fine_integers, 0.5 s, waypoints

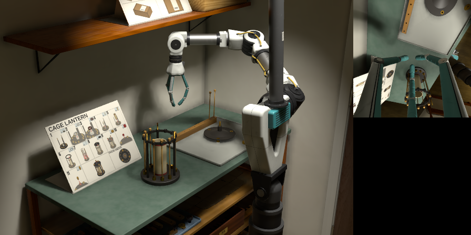R 594 -155 257, 0 2 -100, -97 25 1, 24, tips 0 -18 200, 16 9 199, -16 9 199. Base. Camera -776 1592 1108, 57 -73 -38, -79 -61 0
59381,-15514,25693,-19171,24780,213,2365,0,-1846,19984,1560,878,19946,-1575,934,19907,0,0,0

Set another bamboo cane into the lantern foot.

61987,-32088,24934,-26131,17309,116,2404,0,-1840,19987,1586,901,19956,-1607,942,19915,-2,-15,0
